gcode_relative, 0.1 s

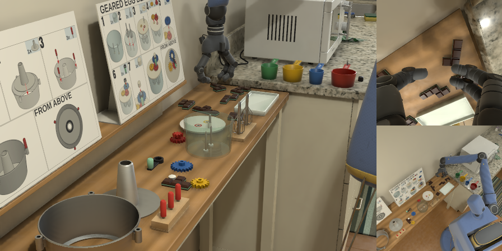R 812 -18 46, 0 -1 -100, -19 -98 1, 47, tips 0 -36 159, 15 34 160, -15 34 160. Base. Camera -509 1444 638, 66 -66 -36, -71 -71 0

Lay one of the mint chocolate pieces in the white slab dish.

G91 G1 X4.1 Y-10.0 Z-2.9 A0.0 B0.1 C0.1 S47.4
